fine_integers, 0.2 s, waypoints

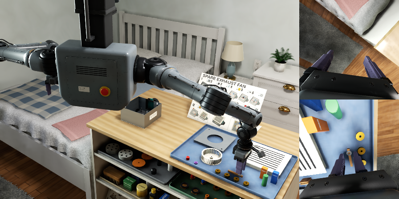R 21 -675 44, 0 0 -100, -91 42 0, 29. L 331 401 181, 1 0 -100, 0 -100 0, 94. Base. Camera -1273 -488 1004, 88 18 -44, 20 -98 2
2078,-67492,4420,16836,-26493,-3,2884,33092,40061,18150,31415,-48,114,9400,0,0,0

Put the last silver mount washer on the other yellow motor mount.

2068,-67663,4307,16726,-26538,34,2884,33126,40084,18128,31418,-50,109,9400,5,0,1
